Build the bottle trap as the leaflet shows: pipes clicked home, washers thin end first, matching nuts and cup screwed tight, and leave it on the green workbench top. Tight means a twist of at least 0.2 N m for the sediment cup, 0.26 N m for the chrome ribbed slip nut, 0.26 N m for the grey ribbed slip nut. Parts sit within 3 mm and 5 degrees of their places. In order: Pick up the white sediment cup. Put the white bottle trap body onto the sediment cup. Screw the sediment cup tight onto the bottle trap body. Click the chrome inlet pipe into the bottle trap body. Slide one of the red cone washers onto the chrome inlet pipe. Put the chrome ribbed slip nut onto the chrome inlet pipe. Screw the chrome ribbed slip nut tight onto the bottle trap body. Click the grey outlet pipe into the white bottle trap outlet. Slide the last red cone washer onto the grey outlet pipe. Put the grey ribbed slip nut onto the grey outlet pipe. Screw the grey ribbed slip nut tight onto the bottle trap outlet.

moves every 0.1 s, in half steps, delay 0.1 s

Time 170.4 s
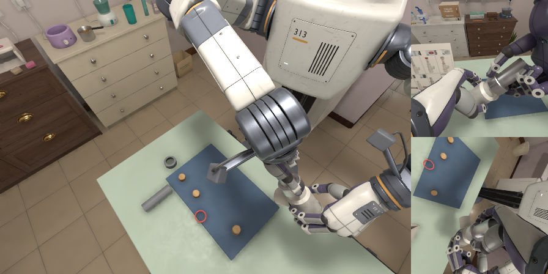C556 R538599287556572460488556582041t515519624i524574625m506575625r490540564l479539557e487538360 L548611279466583543561485578044t511483624i525424626m506423626r490458556l478459551e654605282

R500500500r500500497l501501497
Ri498478494r500500497
Rr500500497l500500498
Rr500500497l500500498
hold
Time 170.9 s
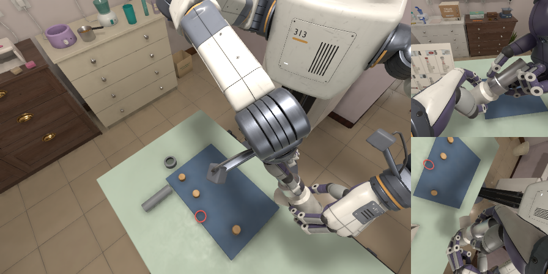C556 R538599287556572460488556582040t515519624i525574625m506574625r491540559l479540554e487538360 L548611279466583543561485578044t511483624i525424626m506423626r490458556l478459551e654605282

R500500500507510494500
R500500500519526486500r499501498l500501499
R500500500535546474500
R500500500549562463500
R500500500558574457500r500502499l500501499
